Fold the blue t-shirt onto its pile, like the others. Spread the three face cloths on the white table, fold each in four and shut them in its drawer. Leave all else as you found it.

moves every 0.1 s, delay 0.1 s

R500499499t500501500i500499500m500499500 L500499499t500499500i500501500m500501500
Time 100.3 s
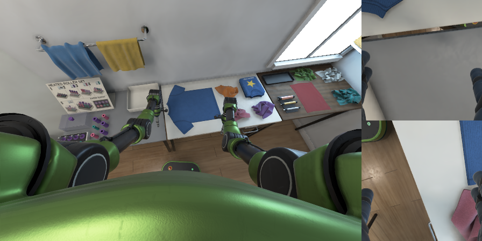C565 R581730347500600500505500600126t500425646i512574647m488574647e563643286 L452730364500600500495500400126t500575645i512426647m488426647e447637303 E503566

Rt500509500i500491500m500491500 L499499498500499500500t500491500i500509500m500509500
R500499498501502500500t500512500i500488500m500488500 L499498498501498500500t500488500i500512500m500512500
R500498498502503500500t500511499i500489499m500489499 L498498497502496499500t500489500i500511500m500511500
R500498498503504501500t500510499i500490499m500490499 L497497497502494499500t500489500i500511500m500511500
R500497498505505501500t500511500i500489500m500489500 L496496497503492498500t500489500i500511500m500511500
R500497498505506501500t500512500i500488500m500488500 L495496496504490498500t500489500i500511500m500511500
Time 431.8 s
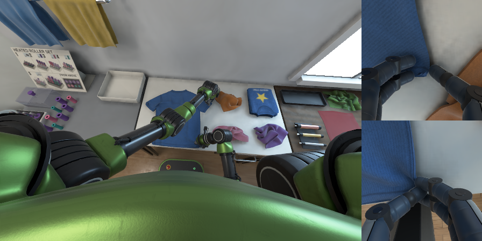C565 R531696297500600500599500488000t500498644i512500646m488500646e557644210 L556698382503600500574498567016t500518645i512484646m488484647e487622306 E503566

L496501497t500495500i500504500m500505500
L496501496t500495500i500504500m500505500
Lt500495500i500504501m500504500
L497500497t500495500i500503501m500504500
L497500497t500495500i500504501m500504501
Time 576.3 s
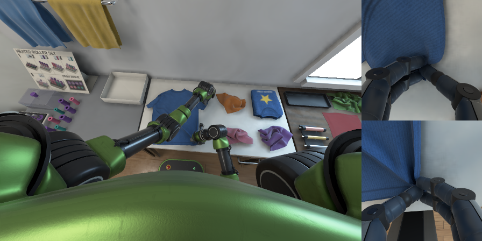C565 R525695302500600500600500492000t500493644i512502646m488503646e560646216 L547698381501600500574499568000t500507645i512495646m488495647e482628302 E503566

L497486499500500495500
L497486499500500495500
L497488499500500495500
L498492499
L499496499
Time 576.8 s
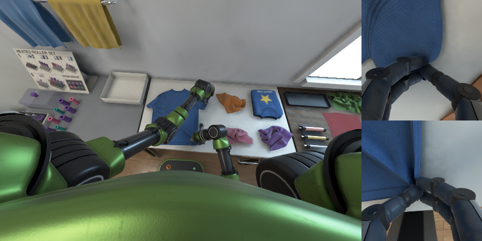C565 R525695302500600500600500492000t500493644i512502646m488503646e560646216 L547693381508600500573494568000t500506645i512496646m488495647e478631300 E503566

hold
hold
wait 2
R499499499 L499497499
R499497499500500499500 L499495500500500499500
R499496499 L498492500500499498500
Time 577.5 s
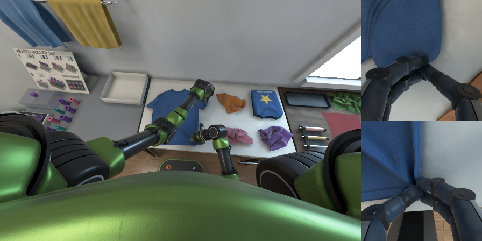C565 R525695302500600500600500492000t500493644i512502646m488503646e560646216 L547692381509600500573494568000t500506645i512496646m488495647e478632299 E503566

R499494499500500498500 L497489499499499498500
R498493499500500498500 L495486499499498497500
R496492499500500497500 L493483500500498496500
R495491499500500497500 L490481500500497494500
R493490499500500496500 L486480500499496493500
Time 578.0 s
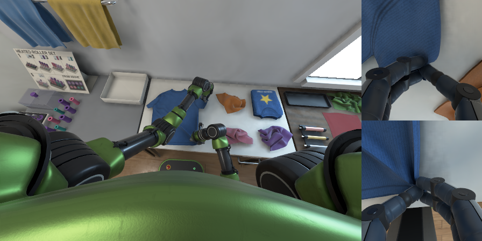C565 R525692302503600500600497492000t500493644i512502646m488503646e560647217 L545686381513599500571491569000t500506645i512496646m488495647e476633298 E503566

R492490500500500495500 L481480500498496492500
R490490500500500495500 L477481500498496492500
R488490500500500494500 L474483501498495491500
R487491499500500494500 L471484501498495491500
R486492500500500494500 L468487501498494490500
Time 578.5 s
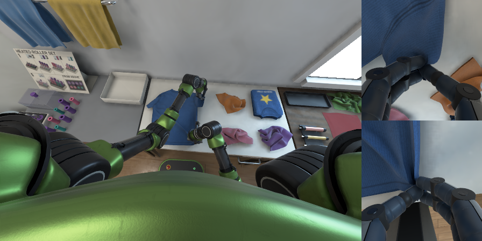C565 R521688302511599500599489492000t500493644i512502646m488503646e563648221 L536678381526597499565484574000t500506645i512496646m488495647e468638295 E503566

R485494500500500494500 L466489501498494490500t500475485
R484495500499500493500 L464492501497494489500
R484496500499500493500 L463495502497495489500
R484497500500500493500 L462498501497495489500
R483498499500500493500 L461501501497495489500
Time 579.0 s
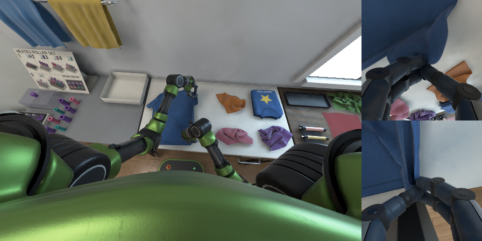C565 R515686302521598499597479492000t500493644i512502646m488503646e564650230 L521674383542591498554477581000t500506645i512496646m488495646e458643290 E503566

R483500499500500493500 L461503501497495489500
R483501499500500493500 L462506502496495489500
R484503500500500494500 L463509502496495489500
R485504500499500494500 L465512501496495490500
R486505500499500494500 L467514501496495490500
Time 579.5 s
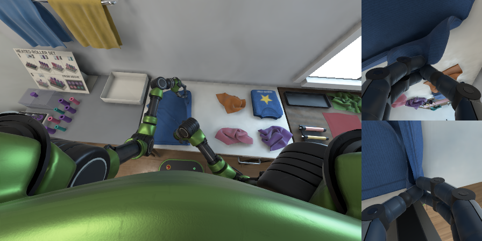C565 R508686302532595499594468492000t500493644i512502646m488503646e561651238 L504676383557582497543473586000t500506645i512496646m488495646e450646286 E503566

R487506499500500494500 L469516501496495490500
R488507499500500494500 L472519501496496491500
R489508499500500495500 L475520501496496491500
R491509500500500495500 L479521500497496492500
R493509500500500496500 L483521500497497493500
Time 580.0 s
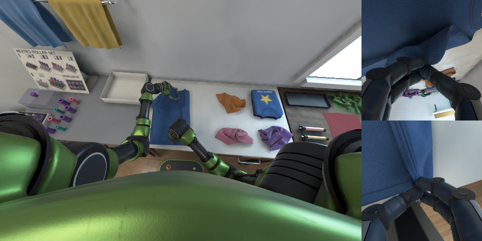C565 R502689302541591498591459492000t500493644i512501646m488503646e557652244 L491684384569572497533473590000t500506645i512496646m488495646e445647284 E503566

R495509499500500496500 L488520500497498494500
R496508499500500497500 L492517500498498495500
R498507499500500498500 L495515499499498496500
R499506499 L497513499499498498500
R500504499500500499500 L498510499499499499500
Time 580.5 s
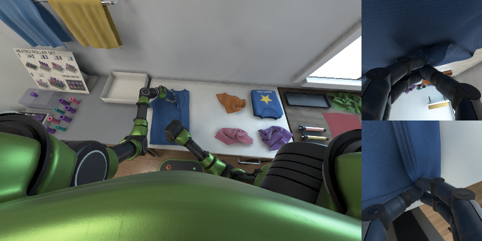C565 R500693302546589498589454492000t500493644i512501646m488503646e554652247 L487693384576565497527473592000t500506645i512496646m488495646e443646285 E503566

R500503499 L499506499499500499500
L500504499
hold
hold
hold
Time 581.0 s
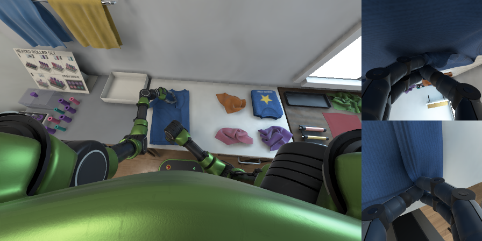C565 R500694302546589498588454492000t500493644i512501646m488503646e554652247 L486695385576565496527474593000t500506645i512496646m488495646e442646286 E503566

hold
hold
L501499499
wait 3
Rt500518490i500486492m500485491 Lt500478487i500516491m500516491
Rt500505496i500499497m500497496 Lt500493494i500503496m500504496
Rt500491501i500513501m500512500 Lt500510500i500489500m500490500
Rt500485502i500518501m500514500 Lt500516501i500486501m500485501
Rt500483503i500518501m500517501 Lt500518502i500483501m500484501
Rt500491502i500510501m500510501 Lt500510501i500490501m500491501
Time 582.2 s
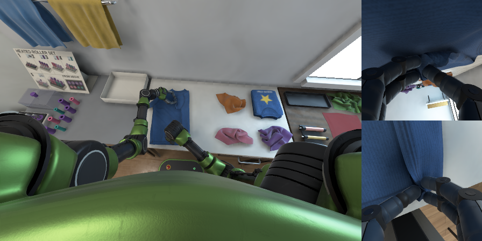C565 R500694302546589498588454492007t500487644i512511646m488511646e554652247 L486695385576565496527474593008t500513645i512488646m488487646e442646286 E503566

Rt500498501m500504501 Lt500503500i500496500m500497500
Ri500500501 Lt500499500
Rt500501500i500499500
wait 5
R500497499 L500497499
R500494499 L498493499501500501500
R499489499500500501500 L495489498501500502500
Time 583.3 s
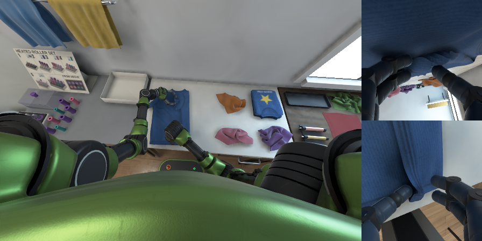C565 R500694302546589498588454492024t500479646i512520647m488520647e554652247 L486695385576565496527474593026t500522646i512479647m488479647e442646286 E503566

R498486499 L493485498502501503500
R497483500500500502500 L489483498502501504500
R494482500500500503500 L486481498502502505500
R491483500500499506500 L481482497503503509500
R486485500500499509500 L478483497504505514500
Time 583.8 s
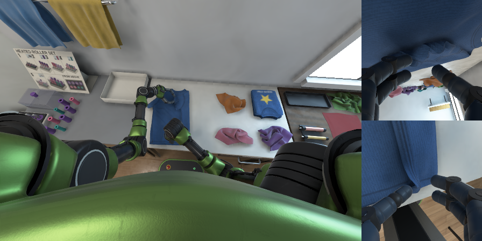C565 R499688303544590498589456492024t500479646i512520647m488520647e553652248 L482689384573568497529473592026t500522646i512479647m488479647e442647284 E503566

R480487500501499511500 L474484496504506517500
R473488500500499512500 L470484495504506518500
R467490500500498513500 L467486494504506518500
R464491500500498513500 L466488494504506518500
R464494500500499513500 L467491494504506518500
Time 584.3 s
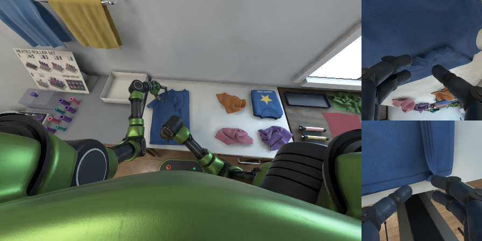C565 R488682303529596499596471494024t500479646i512520647m488520647e551652250 L469682382554584497543476587026t500522646i512479647m488479647e440647283 E503566

R464495500500499513500 L468493494504506518500
R466499500501499513500 L470497494504506517500
R467501500501499513500 L471500494503506516500
R467505500501499514500 L472503494502506515500
R467508500501498514500 L473506494501506514500
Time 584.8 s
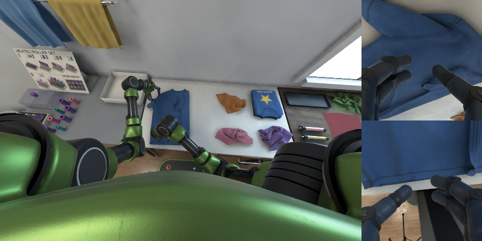C565 R471681303510600500599490496024t500479646i512520647m488520647e548652252 L454680380529596499556484581026t500522646i512479647m488479647e440647282 E503566

R468511500501498513500 L475509494501506514500
R469512500500499512500 L477510494501505513500
R473512499500499511500 L480510494501505512500
R477512499501499510500 L483510495501504510500
R483510499501499508500 L487508496501503508500
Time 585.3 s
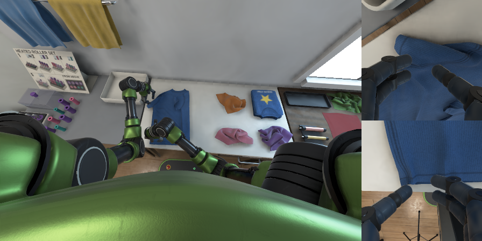C565 R456686304491600500600509498024t500479646i512520647m488520647e546651253 L442685378508600499565495576026t500522646i512479647m488479647e439647281 E503566

R488507499 L492506497501502506500
R494504500500500503500 L496503498
hold
hold
hold
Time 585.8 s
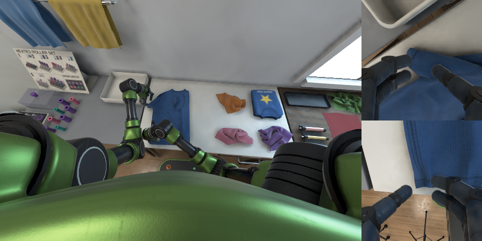C565 R451689304483599501599517499024t500479646i512520647m488520647e546651253 L438688377500600500568500574026t500522646i512479647m488479647e439648280 E503566

R500501499t500499500i500501500m500501500 L500501498
R500502499500500499500 L499502498500501500500
R499504498500500498500 L498505498
R499506498500500497500 L498507497500502500500
R498508498500500496500 L498509497
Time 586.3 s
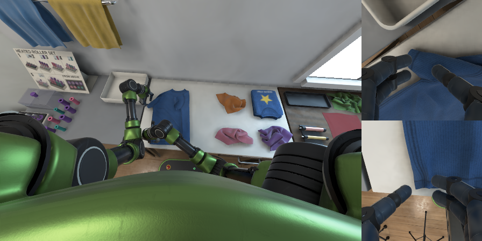C565 R450690304484599500599516499026t500478646i512521647m488521647e546651253 L437689377500600500568500573026t500522646i512479647m488479647e439648280 E503566

R498509499500500496500 L499510497500502500500
R499510499 L499511498
R500510499500500498500 L500512498
R501511499 L500512499
R501511499 L501512499
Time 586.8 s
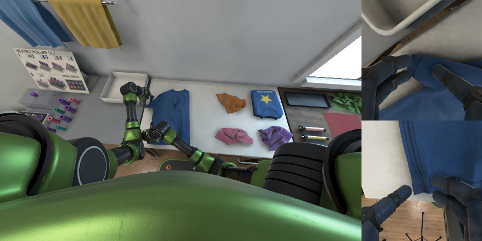C565 R450695304489599500599511499026t500478646i512521647m488521647e544651254 L437694376500600500570500572026t500522646i512479647m488479647e439648279 E503566

R501510499 L501510499
R501508499 L501508499
hold
hold
hold
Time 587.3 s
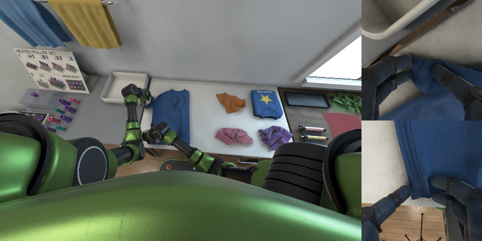C565 R450698304490599500599510499025t500478646i512520646m488520646e543651254 L436698376500600500570500572025t500521645i512479647m488479647e439648279 E503566

Rt500505500i500497501m500497501 Lt500496500i500504500m500504500
Rt500506500i500496501m500496501 Lt500495500i500505500m500505500
Rt500506500i500496501 Li500505500m500505500
Rt500506499i500495500m500496500 Lt500495500i500505500m500505500
Rt500506499i500495500m500496500 Lt500496500i500505500m500505500
Rt500506500i500495500m500496501 Lt500496500i500505500m500505500
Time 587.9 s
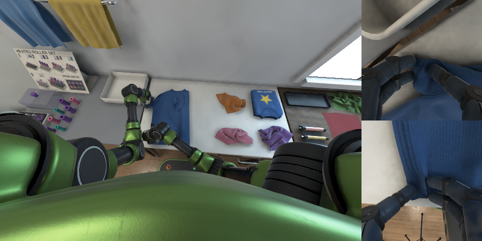C565 R450698304490599500599510499013t500485646i512515646m488515646e543651254 L436698376500600500570500572015t500516645i512484647m488484647e439648279 E503566

Ri500496500m500497501 Lt500496500i500505500m500505500
Rt500504501i500496501m500497501 Lt500496500i500505500m500505500
Rt500505500i500496501m500496501 Lt500496500i500505500m500506500
Rt500506499i500496500 Lt500496501i500505500m500506500
Rt500507499i500495500m500496500 Lt500496501i500506500m500506500
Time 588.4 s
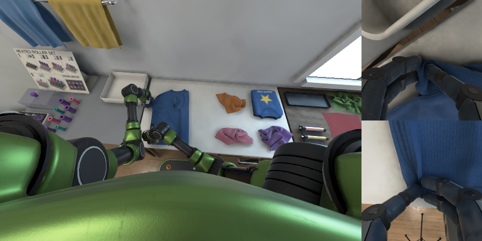C565 R450698304489599500599511499000t500491646i512508647m488508646e544651254 L436698376500600500570500572002t500511645i512491647m488491647e439648279 E503566

Rt500503499i500494500m500495500 Lt500495500i500506500m500507499
Rt500502499m500495500 Lt500499499i500507499m500507499
Rt500509496i500495498m500496498 Lt500488495i500509496m500510496
Rt500520491i500489494m500489495 Lt500479489i500516491m500517491
Rt500528484i500482490m500483491 Lt500472484i500521488m500522488
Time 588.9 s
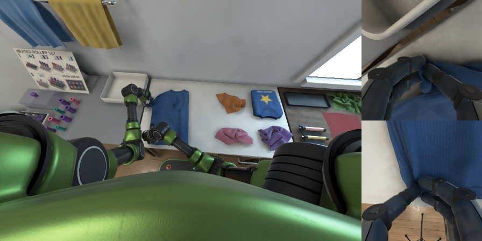C565 R450698304489599500599511499000t500491647i512505647m488505647e544651254 L436698376500600500570500572000t500509646i512496648m488496648e439648279 E503566

Rt500529483i500480489m500481490 Lm500521488
hold
Rt500528483
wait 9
R502499499500500502500 L501497499500501501500
R502496499500500504500 L502493499
R502493499500500507500 L503488500500500502500
R502491499501500508500 L504484500
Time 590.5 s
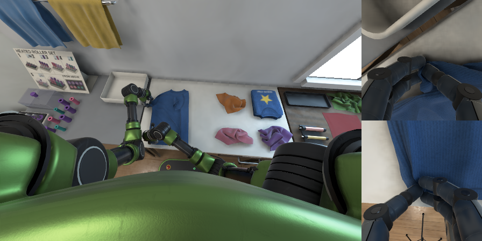C565 R450698304487599500599513499000t500493646i512505647m488504646e545651254 L437697376500600500570500571000t500508646i512496647m488496647e439648279 E503566

R502490499501500508500 L503484500500500502500
R502491499501500507500 L503486499500500502500
R501494499500500505500 L502491500
hold
hold
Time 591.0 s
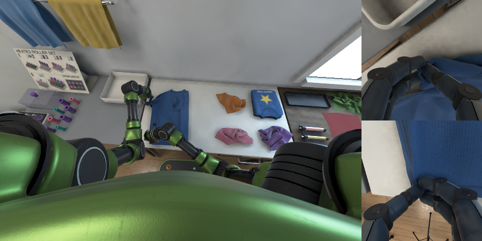C565 R450694304476597501597524499000t500494646i512505647m488503646e549652251 L438691376497600500570502571000t500508646i512496647m488496647e440648279 E503566

hold
R501500499
hold
hold
hold
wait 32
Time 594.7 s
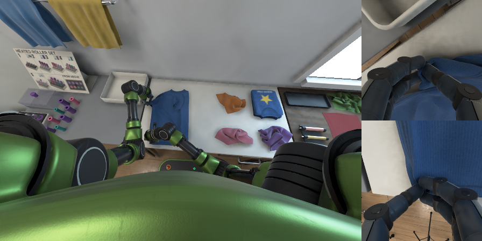C565 R450694304476597501597524499000t500494646i512505647m488503646e549652251 L438691376497600500570502571000t500508646i512496647m488496647e440648279 E503566

hold
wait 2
R501498499 L501498499
R501497499500500501500 L501496499
R501496499500500502500 L502493499
R501495499501500504500 L502491499
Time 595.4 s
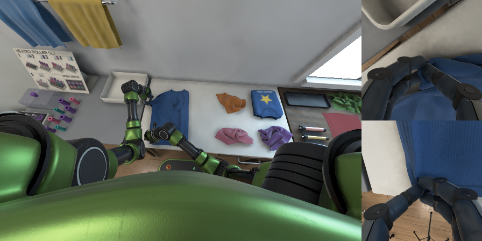C565 R450694304475597501597525499000t500494646i512505647m488503646e549652251 L438691376497600500570502571000t500508646i512496647m488496647e440648279 E503566

R503494499501500505500 L504489499500501500500
R504493500501500507500 L506488499
R506492499500500509500 L510486499
R508492499500500511500 L513485499500501500500
R509491499500501512500 L517485499
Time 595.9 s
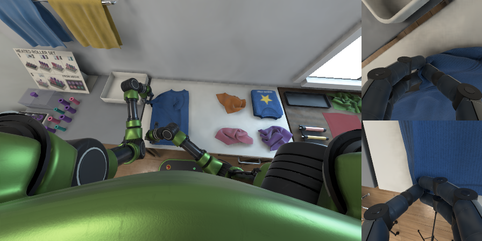C565 R451691304467594501594533499000t500494646i512505647m488503646e553652248 L440686376497600500571502571000t500508646i512496647m488496647e440648280 E503566

R511492499501501512500 L520486499500501500500
R512492498501501512500 L523488499500501500500
R513493498501500512500 L525489499500502500500
R514495498500500511500 L528491499
R514496499500500510500 L530493499500502500500
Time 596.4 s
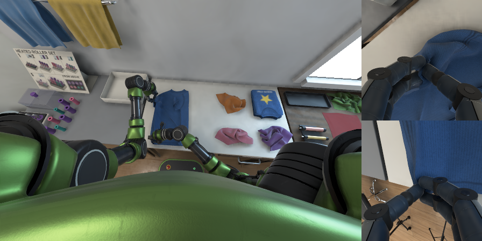C565 R455687304450587503587550499000t500494646i512505647m488503646e560651241 L449680376497600500572502569000t500508646i512496647m488496647e442647281 E503566

R515497499500501507500 L531495499500501502500
R515498498500501504500 L532497498500501504500
R515499498500500502500 L533499498501502506500
R515501498500500501500 L533502498501502508500
R514502498 L533504499501502510500
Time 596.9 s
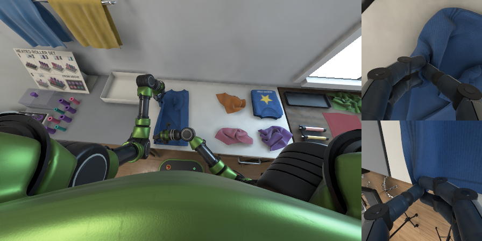C565 R462686303441581503581559498000t500494646i512505647m488503646e564651235 L463679376492600500574506568000t500508646i512496647m488496647e446647282 E503566

R514503498 L532506499500501512500
R514504498 L531508499500501513500
R513505499 L529510498501502514500
R511506499499501500500 L527512498501502514500
R510507499 L524513498501501514500
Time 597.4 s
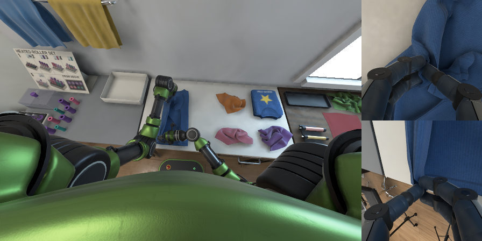C565 R468688303441581503581559498000t500494646i512505647m488503646e565650231 L476682376473596501573519566000t500508646i512496647m488496647e453646284 E503566

R509508498 L520514499500501513500
R507508499 L517515499500501512500
R505508499 L513515499500501511500
R504508499 L509513499501501509500
R502507499 L505511499501501507500
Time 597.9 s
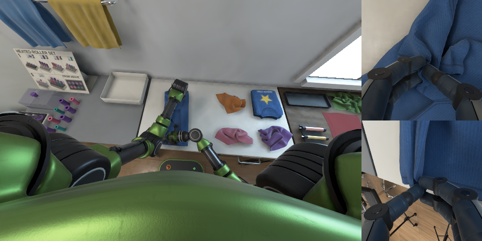C565 R472691303441581503580559497000t500494646i512505647m488503646e566649229 L485689376454589502568534565000t500508646i512496647m488496647e460644287 E503566

R501506499 L503509499500501505500
R500504499 L502507500500500503500
L501505500
R500501499
hold
